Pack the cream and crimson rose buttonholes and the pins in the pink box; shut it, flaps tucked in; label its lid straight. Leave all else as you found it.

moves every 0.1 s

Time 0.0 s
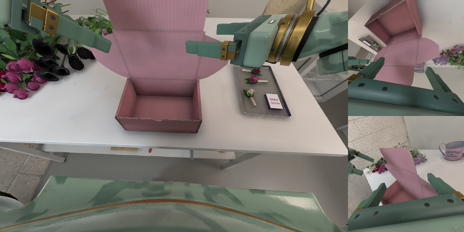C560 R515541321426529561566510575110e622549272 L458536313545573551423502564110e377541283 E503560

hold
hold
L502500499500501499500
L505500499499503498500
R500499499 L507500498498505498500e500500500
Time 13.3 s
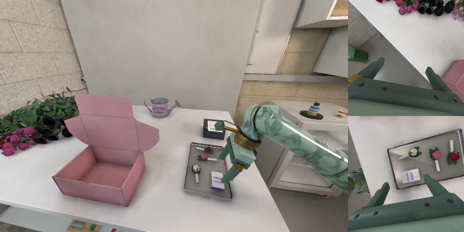C527 R541596330470595507524500597092e615575294 L342573305479587546591500541110e368558217 E476527

R502511504500499500500
R504523508
R502530507
R499531506
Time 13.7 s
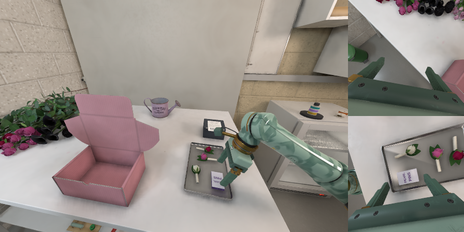C527 R542604333470595507523500597092e613583291 L342573305479587546591500541110e368558217 E476527

R498527503e489527491
R498522501
R498517501
R498512500
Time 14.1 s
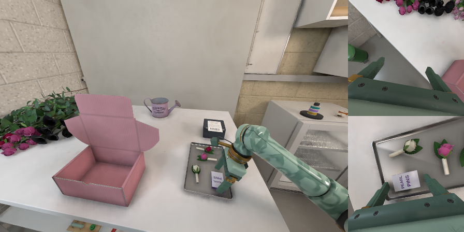C527 R541614334470595507523500597092e609592288 L342573305479587546591500541110e368558217 E476527

R499506499
hold
hold
R500500500500500500472
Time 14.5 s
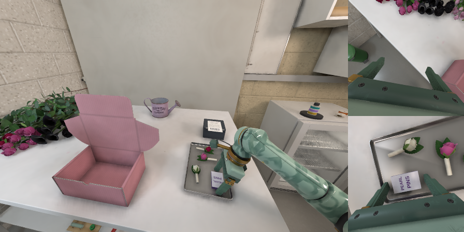C527 R541616334470595507523500597092e608593287 L342573305479586546591500541110e368558217 E476527

hold
hold
hold
hold
hold
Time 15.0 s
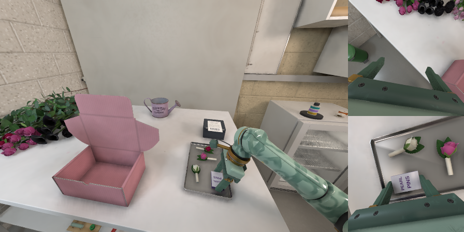C527 R541616334470595507523500597069e608593287 L342573305479587546591500541110e368558217 E476527

R501486499
R501471499
R498461497500498500500
R493457493500496500500e505466521
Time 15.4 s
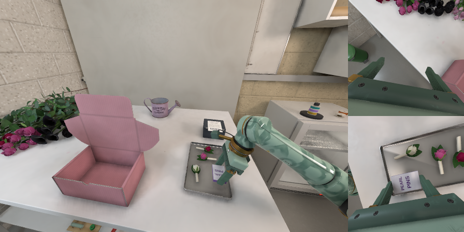C527 R540604333470595507521500598069e611584292 L342573305479586546591500541110e368558217 E476527

R480457485500493500500e496470526
R466461476499490501500e484475533
R458464472499488501500e471481539
R454465471500486501500e460484542
